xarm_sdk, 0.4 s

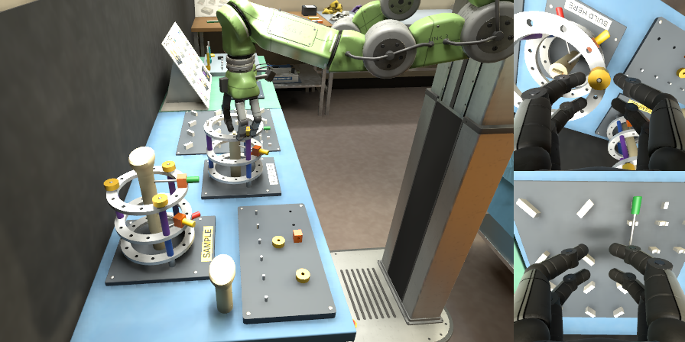R 469 -333 74, 0 0 -100, -3 100 0, 24, tips 18 -20 147, 18 20 147, -18 20 146, -18 -20 146. L 502 64 174, 0 0 -100, -39 92 0, 33, tips 18 24 147, 18 -24 147, -18 -24 146, -18 25 147. Base. Camera 524 857 564, -6 -84 -54, -100 8 0
right.set_servo_cartesian([469.2, -332.8, 73.6, -179.9, 0.0, -178.1])
right.set_gripper_position(164)
right.move_thumb(18.3, -20.5, 146.6)
right.move_index(18.4, 19.8, 146.7)
right.move_middle(-18.4, 20.1, 146.2)
right.move_ring(-18.4, -20.5, 146.3)
left.set_servo_cartesian([501.8, 64.2, 174.5, -180.0, 0.0, -157.0])
left.set_gripper_position(221)
left.move_thumb(18.3, 24.3, 146.7)
left.move_index(18.4, -24.5, 146.7)
left.move_middle(-18.4, -24.2, 146.4)
left.move_ring(-18.4, 24.5, 146.7)
base.move(0.0, 0.0, 0.0)

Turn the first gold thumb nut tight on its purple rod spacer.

right.set_servo_cartesian([469.1, -332.8, 73.7, -179.9, 0.0, -178.1])
right.set_gripper_position(165)
right.move_thumb(18.3, -20.9, 146.8)
right.move_index(18.4, 20.4, 146.1)
right.move_middle(-18.4, 20.3, 146.1)
right.move_ring(-18.4, -20.8, 146.4)
left.set_servo_cartesian([489.8, 74.2, 174.8, -179.7, -0.1, -102.9])
left.set_gripper_position(222)
left.move_index(18.4, -24.6, 146.7)
left.move_middle(-18.4, -24.0, 146.5)
left.move_ring(-18.4, 24.8, 146.5)
base.move(0.1, 0.0, 0.0)
